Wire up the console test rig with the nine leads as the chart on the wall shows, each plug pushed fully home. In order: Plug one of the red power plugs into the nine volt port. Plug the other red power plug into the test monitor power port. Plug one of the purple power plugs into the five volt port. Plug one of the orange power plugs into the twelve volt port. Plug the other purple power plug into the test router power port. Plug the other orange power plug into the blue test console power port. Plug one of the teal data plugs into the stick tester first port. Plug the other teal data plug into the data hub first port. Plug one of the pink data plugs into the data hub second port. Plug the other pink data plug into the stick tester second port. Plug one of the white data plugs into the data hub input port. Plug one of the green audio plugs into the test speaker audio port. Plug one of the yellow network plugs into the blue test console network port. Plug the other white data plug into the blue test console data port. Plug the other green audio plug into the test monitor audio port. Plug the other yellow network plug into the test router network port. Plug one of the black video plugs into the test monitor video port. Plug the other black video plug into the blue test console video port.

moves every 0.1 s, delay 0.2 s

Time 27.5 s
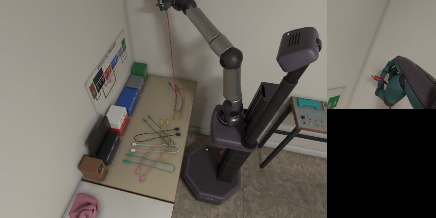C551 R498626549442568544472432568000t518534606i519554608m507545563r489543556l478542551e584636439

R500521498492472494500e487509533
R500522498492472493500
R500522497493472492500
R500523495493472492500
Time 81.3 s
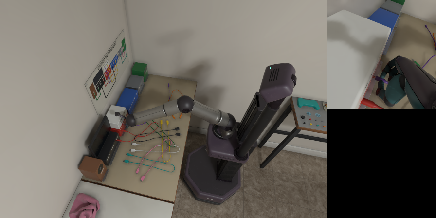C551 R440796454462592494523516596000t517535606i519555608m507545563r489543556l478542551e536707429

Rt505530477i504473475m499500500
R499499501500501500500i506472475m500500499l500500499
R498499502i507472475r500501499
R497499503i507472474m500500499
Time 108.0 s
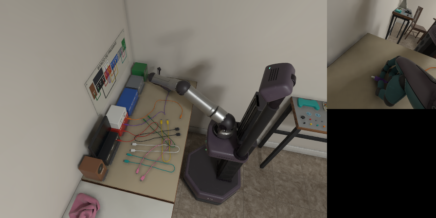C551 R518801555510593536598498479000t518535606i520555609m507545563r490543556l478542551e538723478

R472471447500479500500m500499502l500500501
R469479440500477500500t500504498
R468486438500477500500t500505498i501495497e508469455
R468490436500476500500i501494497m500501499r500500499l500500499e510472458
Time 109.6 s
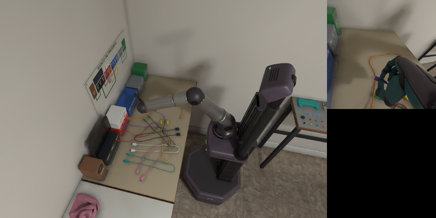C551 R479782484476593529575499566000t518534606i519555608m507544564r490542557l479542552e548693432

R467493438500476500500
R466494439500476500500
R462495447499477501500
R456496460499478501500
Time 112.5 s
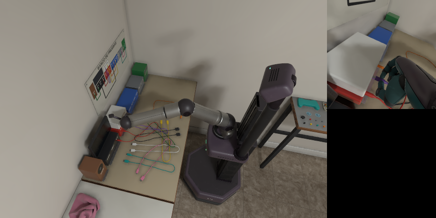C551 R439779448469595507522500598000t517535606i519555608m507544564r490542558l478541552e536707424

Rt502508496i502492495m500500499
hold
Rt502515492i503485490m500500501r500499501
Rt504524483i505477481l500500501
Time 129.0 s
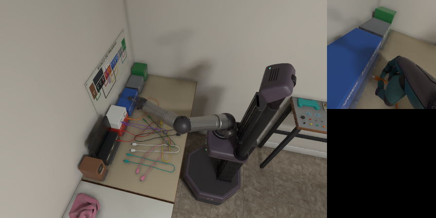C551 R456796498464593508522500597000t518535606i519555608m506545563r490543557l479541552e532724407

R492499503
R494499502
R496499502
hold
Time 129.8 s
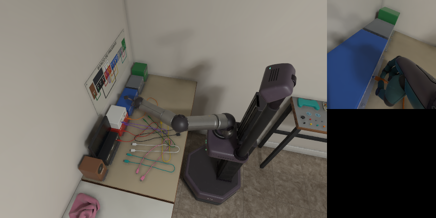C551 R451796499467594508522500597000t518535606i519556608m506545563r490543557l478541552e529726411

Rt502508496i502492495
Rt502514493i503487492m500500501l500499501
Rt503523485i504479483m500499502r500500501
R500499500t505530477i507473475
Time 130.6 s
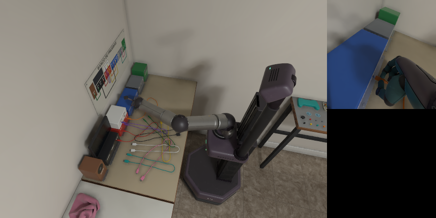C551 R451796499467594508522500597000t517536606i519556608m506544564r490543557l478541552e529727411

R496499502500502501500
R495499503
R495498503500502501500
R495498503
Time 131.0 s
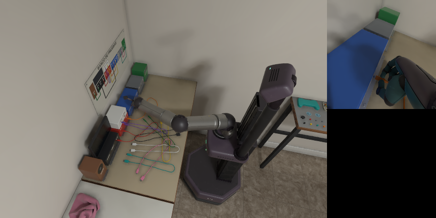C551 R450796499467594508523500597000t517537606i518556609m506545563r490543556l478542551e529727411

R494498503500502500500
R493498503
R493498503
R492498503500501501500
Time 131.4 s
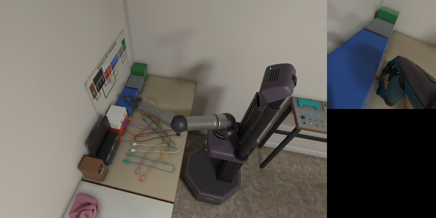C551 R450796499467594508525500597000t516537606i518556609m506545563r490543556l478542551e528728412

R493498503
R494498503500501501500
hold
hold
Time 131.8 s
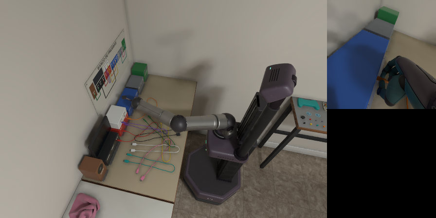C551 R448796499467594509527500596000t515537606i518556609m506545563r490543556l478542551e527730412

hold
R499499502500497500500
R502499501500495500500t506522484i506476482
R503499501500495500500t502508495i502491495
Rt500499500i500501500
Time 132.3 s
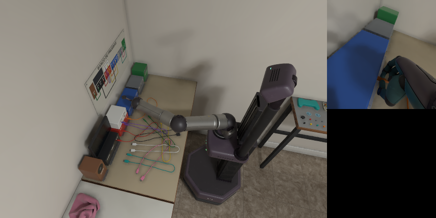C551 R448796500467594509527500596000t515538606i518556609m506545563r490543556l478542551e527730413

Rt499497500i499503500
Rt499495500i499506500
Rt501492500i499509499m500499505r500500503l501498502
Rt502494500i499506499m500500506r500499504l500499503
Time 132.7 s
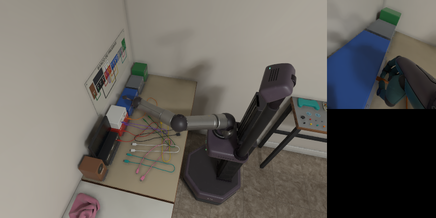C551 R448795500466594508523500597001t515535606i518557609m506545563r490543556l478542551e528728412

Rt502498500m500500506r500498507l500499504
R502498500i500499500m500500505r500499504
R508490499i500499500m500499505r500501503l502498504
R517481497t501501501r500500502
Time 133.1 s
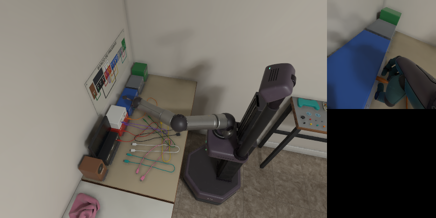C551 R449796500467594508523500597011t516529606i517565608m506545569r490541560l478541554e528728412

R529473494r500500502l501499503
R540471491t501499500i500501500
R548471489r500499501
R552473488r500499501l500500501
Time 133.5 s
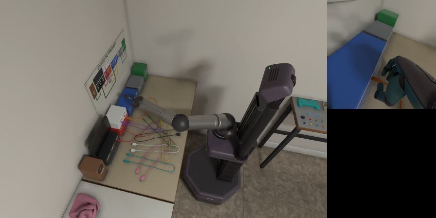C551 R453791499466594508522500597009t517530607i518564608m507544574r490541564l479539558e531723410

R554474488
R554476488r500500501
R550478489
R544482491
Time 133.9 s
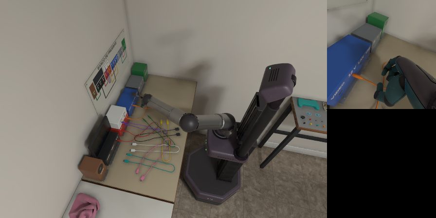C551 R468782495466594508522500597011t518529606i518565608m507544574r490540566l479539559e541711402

R530488494
hold
hold
R502499501
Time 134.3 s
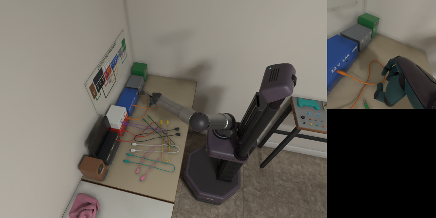C551 R483776492466594508522500597011t518529606i518565608m507544574r490540566l479539560e552702396

hold
hold
B503503500
B512510500
B525521500
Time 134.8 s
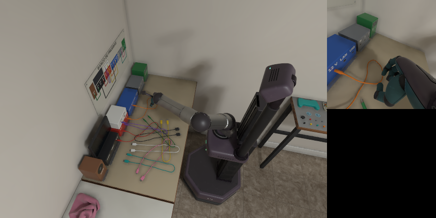C551 R484776491467594508523500597011t518529606i518565608m507544574r490540566l479539560e553702396

B536530500
B541534499
B540533499
B533527500
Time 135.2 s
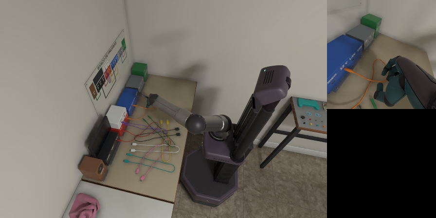C551 R477775488466594507522500597011t518529606i518565608m507544574r490540566l479539560e543702391

B521518500
hold
hold
hold
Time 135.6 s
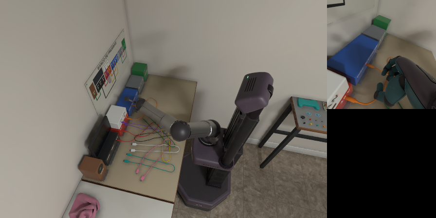C551 R457776478467594508523500597011t518529606i518565608m507544574r490540566l479539560e527702383

hold
hold
hold
hold
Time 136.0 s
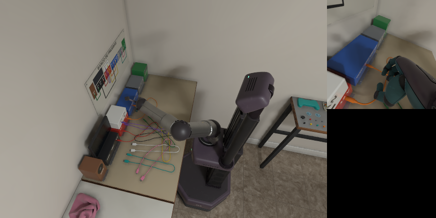C551 R458775479466594508523500597011t518529606i518565608m507544574r490540566l479539560e527702383

R507494490
R512489477
R512487459
R508489446500500501500
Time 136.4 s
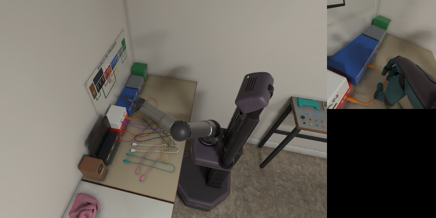C551 R458775478467594508523500597011t518529606i518565608m507544574r490540566l479539560e527702382

R501492438
R496495434
R492498433
R489500433500499501500
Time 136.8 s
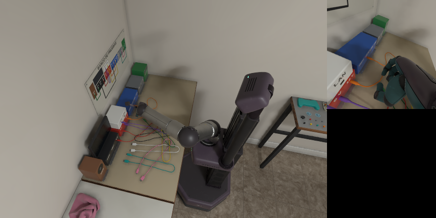C551 R461772463466594508523500597011t518529606i518565608m507544574r490540566l479539560e537701372

R489503434
R489507434
R491514435
R492521436500500501500
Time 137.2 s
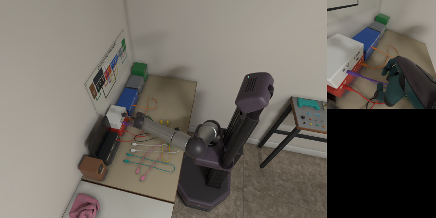C551 R458771441465593508522500597011t518529606i518565608m507544574r490540566l479539560e545706362

R494529439
R496535443
R497539447
R498541451
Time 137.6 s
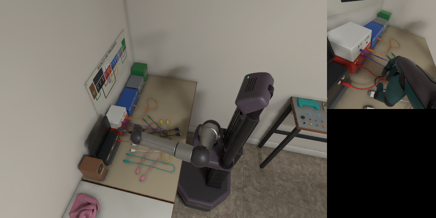C551 R455777420464593508522500597011t518529606i518565608m507544574r490540566l479539560e550714354

R499540459500499501500
R500536469
R500524482
hold
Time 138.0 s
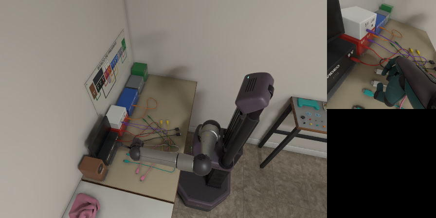C551 R454790403464593509522500598011t518529606i518565608m507544574r490540566l479539560e552723348

R500503498499500500500
R501501500
hold
hold
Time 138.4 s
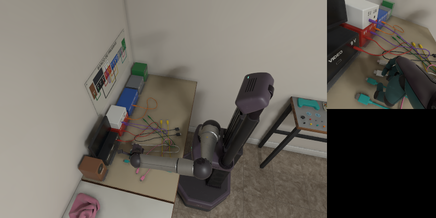C551 R453796399463593509522500598011t518529606i518565608m507544574r490540566l479539560e552727346

R494507502501500500500
R487515504501501500500
R485521504
R488520504501501500500
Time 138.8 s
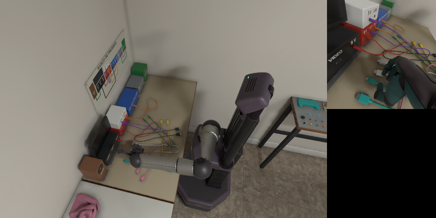C551 R453797399463593508522500598011t518529606i518565608m507544574r490540566l479539560e551727346

R494513502
hold
R500505501
Rt499499501i499502502
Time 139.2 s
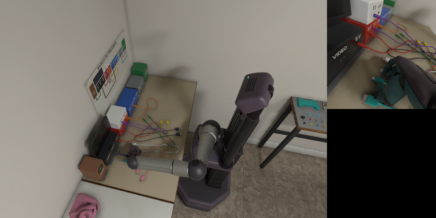C551 R449803400463593510523498597010t518529606i518564607m507544574r490540566l479539560e546732346

hold
Ri499503502
R501504500t500505500i500497502
R501502500
Ri500497501
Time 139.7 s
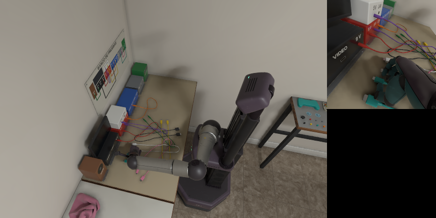C551 R449803400463592510523498597011t518528607i518564606m507544574r490540566l479539560e546732346

R500501500t500503500i501496501
hold
R501500501t500498500i500496501
R501500501t500496500i500496501
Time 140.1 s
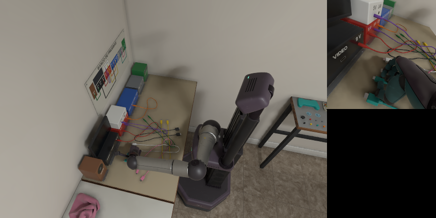C551 R448803400464593510523498597003t518534607i519559607m507544574r490540566l479539560e546732346

Rt500501499i500498499
Rt500506497i500496497m500500498r500500498l500501498
Rt501510496i501494496m500500497r500500497l501500497
Rm500500497r500500497l501501497
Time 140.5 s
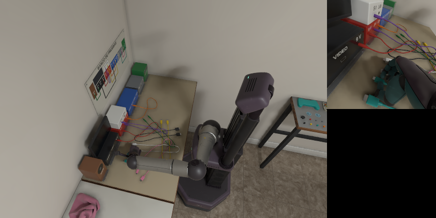C551 R448803400464593510523498597003t518532606i519556608m507544574r490540566l479539560e546732347

Rm500500497r500500497l501501497
Rm500500497r500500497
Rm500500497r500500497l500500498
hold
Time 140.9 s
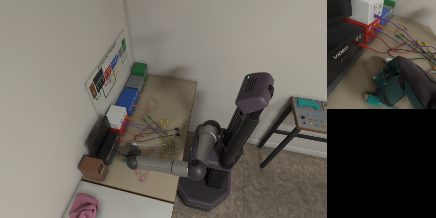C551 R448803400464593510523498597002t518533607i518557608m507544570r490541562l479540556e546732347

Rm500500497r500501497l500500498
hold
Rm500500497r500501497l500501498
R503500500
R507500499m500501498r500501498l500501499
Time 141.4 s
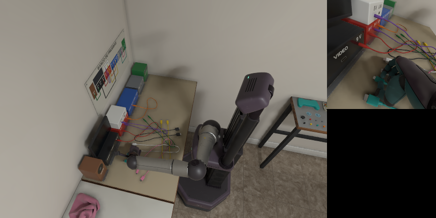C551 R448803400464593510523498597002t518534607i518557608m507544566r490541558l479540553e546732346

R513500497
R517500496
R518500495t500506497i501494497
R514500497t500502499i500498499
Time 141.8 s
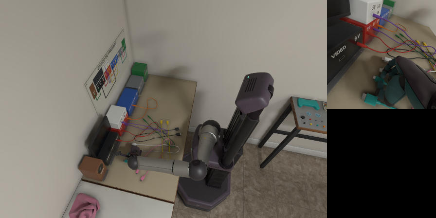C551 R450803399464593510523498597003t518534607i518557608m507545563r490542556l478541551e547732346

R509500498t500499500i500501500
Rt500496501i500503500
Rt500494501i499506500
Rt500497500i499508500m500499505r500500503l501498502
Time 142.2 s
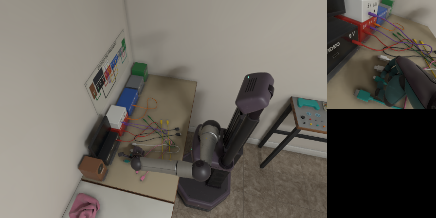C551 R454803398463593510523498597003t518533607i519557608m507545563r490542556l478541551e551731345

Ri499508500m500500506r500499504l501497503
Rt499501499i499504500m500500506r500498507l500499505
Rm500500506l500500504
Ri500500501r500499504l500500503
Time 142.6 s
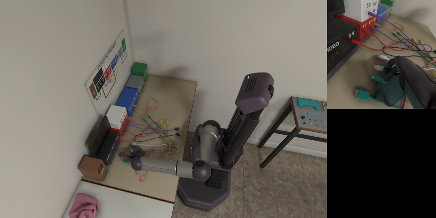C551 R454803398464593510523498597011t518529607i518566607m507544568r490541560l479539554e552731345

Rm499499503
Ri500499501r500500502l500500502
Rm500500501
hold
Ri500499500
R500502501
